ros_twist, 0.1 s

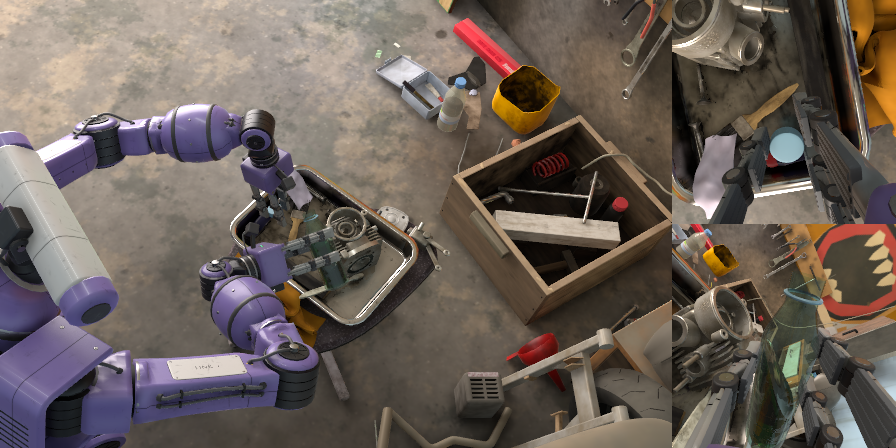R 767 -5 555, 99 -1 -17, 12 -63 76, 47. L 754 164 474, 10 -25 -96, -92 -38 1, 32. Camera 251 -699 2062, 32 41 -85, 86 -50 9

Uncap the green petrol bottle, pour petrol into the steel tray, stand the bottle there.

right_twist: {linear: {x: 0.041, y: -0.111, z: -0.024}, angular: {x: -0.03, y: 0.17, z: -0.14}}
right_gripper: {position: 0.037}
left_twist: {linear: {x: 0.005, y: -0.002, z: -0.193}, angular: {x: 0.00, y: 0.00, z: 0.00}}
left_gripper: {position: 0.020}
